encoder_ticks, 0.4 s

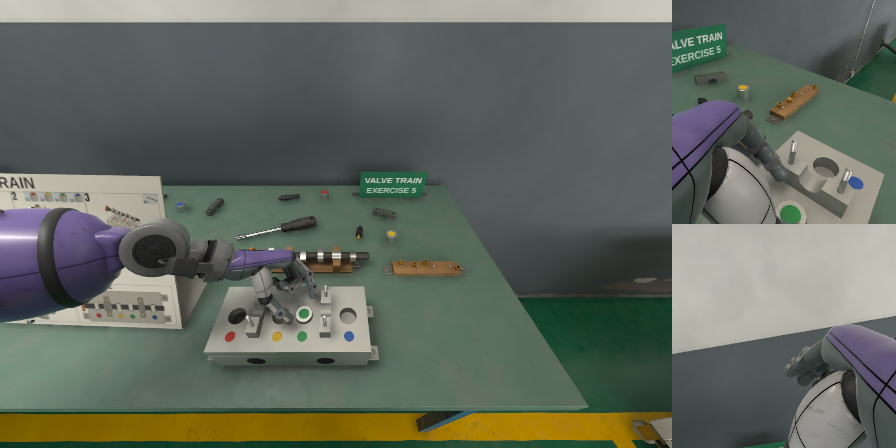R joints 64 85 38 110 104 -90 61, 345 -350 539, 45 63 -63, 89 -34 30, 96, tips 15 -12 123, 21 106 124, 4 106 125, -13 107 122. L joints 114 66 -106 126 107 -28 16, 368 62 103, -41 -49 -77, -77 64 0, 25, tips 15 -19 125, 15 -75 125, 6 -43 74, -10 -40 66. Torso joints 417. Base. Head 0 42. Camera 175 0 464, 74 0 -67, 0 -100 0
2772,3016,2481,3305,3233,1022,2745,96,15,-12,123,21,106,124,4,106,125,-13,107,122,3343,2795,842,3486,3266,1726,2229,25,15,-19,125,15,-75,125,6,-43,74,-10,-40,66,417,0,0,2048,2047,2530

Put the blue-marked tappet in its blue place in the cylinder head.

2772,3016,2481,3305,3233,1022,2745,96,15,-12,123,21,106,124,4,106,125,-13,107,122,3373,2821,923,3429,3399,1614,2150,25,15,-19,125,15,-75,125,6,-43,75,-10,-40,66,417,0,0,2048,2047,2529
